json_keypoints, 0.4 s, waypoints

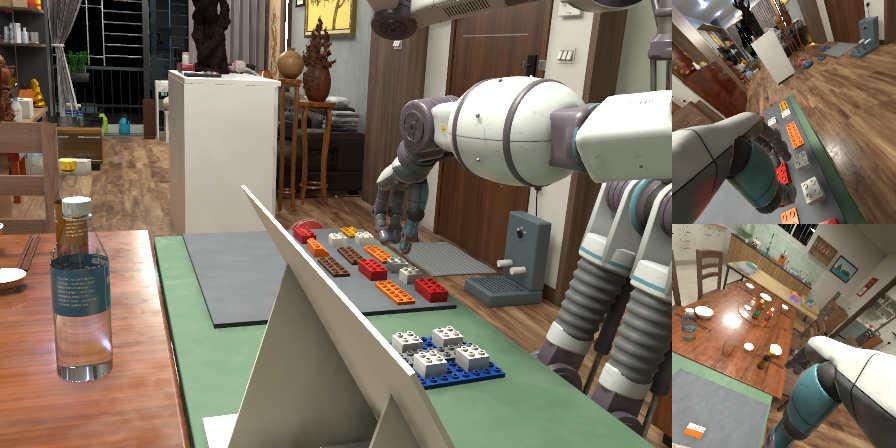R 639 -187 514, 0 -1 -100, 100 0 0, 119, tips 21 -14 152, 30 130 154, 6 130 155. L 448 -8 84, 2 -2 -100, -22 97 -2, 36, tips 21 -30 153, 34 -86 154, 9 -86 154. Camera 779 1088 398, -19 -95 -25, -98 18 5
{"right": {"points": [639.6, -186.6, 633.8, 569.9, -187.3, 513.9, 708.9, -187.2, 513.6], "thumb": [21.3, -13.6, 151.9], "index": [30.0, 129.6, 153.6], "middle": [5.7, 130.3, 154.5]}, "left": {"points": [446.3, -5.9, 204.0, 442.2, 19.3, 83.5, 454.6, -34.9, 84.6], "thumb": [21.4, -30.1, 152.7], "index": [33.8, -85.9, 154.4], "middle": [9.4, -86.5, 154.5]}}

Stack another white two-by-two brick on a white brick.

{"right": {"points": [639.7, -187.7, 632.8, 570.1, -187.6, 512.8, 709.1, -187.7, 512.7]}, "left": {"points": [438.7, -48.8, 183.7, 437.5, -23.6, 63.1, 440.8, -79.3, 64.3], "thumb": [21.6, -29.8, 152.5], "index": [33.8, -87.5, 154.4]}}
